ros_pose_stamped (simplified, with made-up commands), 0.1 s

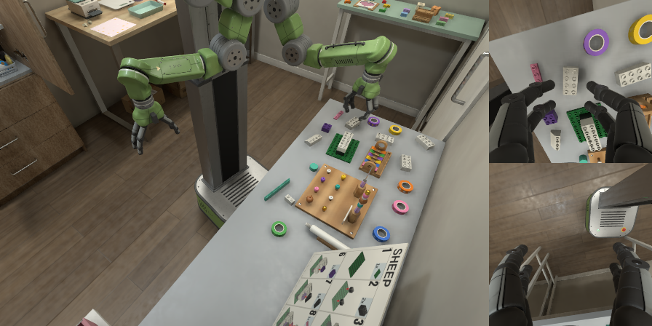R 50 -405 103, 0 0 -100, 0 100 0, 126, tips 18 -74 147, 18 74 147, -18 74 147, -18 -74 147. L 430 276 74, 0 0 -100, 100 -5 0, 48, tips 18 32 147, 18 -32 147, -18 -32 147, -18 32 147. Base. Camera 774 -641 786, -48 43 -76, 67 74 0
right_pose: {position: {x: 0.0500, y: -0.4054, z: 0.1028}, orientation: {x: 0.002, y: -1.000, z: 0.000, w: 0.000}}
right_gripper: {position: 0.1261}
right_thumb: {thumb_x: 0.0184, thumb_y: -0.0739, thumb_z: 0.1467}
right_index: {index_x: 0.0184, index_y: 0.0737, index_z: 0.1467}
right_middle: {middle_x: -0.0184, middle_y: 0.0737, middle_z: 0.1467}
right_ring: {ring_x: -0.0184, ring_y: -0.0737, ring_z: 0.1467}
left_pose: {position: {x: 0.4298, y: 0.2764, z: 0.0745}, orientation: {x: 0.725, y: 0.689, z: -0.001, w: 0.002}}
left_gripper: {position: 0.0478}
left_thumb: {thumb_x: 0.0182, thumb_y: 0.0319, thumb_z: 0.1467}
left_index: {index_x: 0.0184, index_y: -0.0319, index_z: 0.1465}
left_middle: {middle_x: -0.0184, middle_y: -0.0321, middle_z: 0.1467}
left_ring: {ring_x: -0.0184, ring_y: 0.0319, ring_z: 0.1466}
base: {forward: 0.0000, left: 0.0000, turn_left: 0.000}

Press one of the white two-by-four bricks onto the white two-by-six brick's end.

right_pose: {position: {x: 0.0501, y: -0.4056, z: 0.1025}, orientation: {x: 0.002, y: -1.000, z: 0.000, w: 0.000}}
left_pose: {position: {x: 0.4291, y: 0.2803, z: 0.0704}, orientation: {x: 0.726, y: 0.687, z: -0.002, w: 0.003}}
left_gripper: {position: 0.0474}
left_thumb: {thumb_x: 0.0180, thumb_y: 0.0311, thumb_z: 0.1469}
left_index: {index_x: 0.0184, index_y: -0.0315, index_z: 0.1470}
left_middle: {middle_x: -0.0184, middle_y: -0.0314, middle_z: 0.1471}
left_ring: {ring_x: -0.0184, ring_y: 0.0318, ring_z: 0.1466}
